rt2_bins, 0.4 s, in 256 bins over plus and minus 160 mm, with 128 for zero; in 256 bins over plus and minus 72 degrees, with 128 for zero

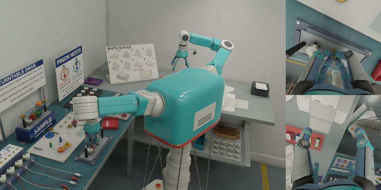R 340 -375 243, 1 1 -100, 0 100 1, 126, tips 0 -73 123, 72 0 123, 0 72 123, -72 0 123. L 270 424 37, 1 1 -100, 100 10 1, 8, tips 0 11 123, 10 0 123, 0 -10 123, -11 0 122. Base. Camera -705 1066 925, 62 -64 -46, -70 -71 5

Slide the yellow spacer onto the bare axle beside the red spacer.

0 128 128 128 128 128 128 0 128 128 128 128 128 128 128 128 128 128 128 128 128 128 128 128 128 128 220 128 132 128 132 128 128 128 124 128 124 128 128 128 128 128
